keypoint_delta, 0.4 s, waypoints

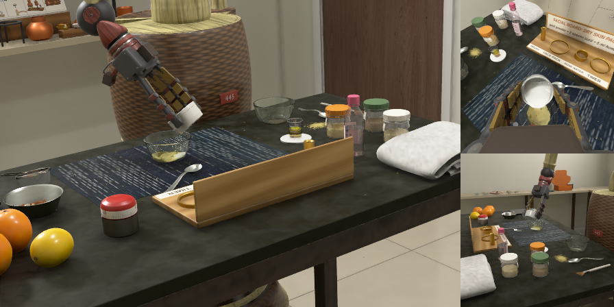R -132 434 1590, 62 76 -21, -32 0 -95, 67. Camera 540, -2 32 95, 100 6 0

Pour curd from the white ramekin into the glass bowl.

R504498499492504497496503508
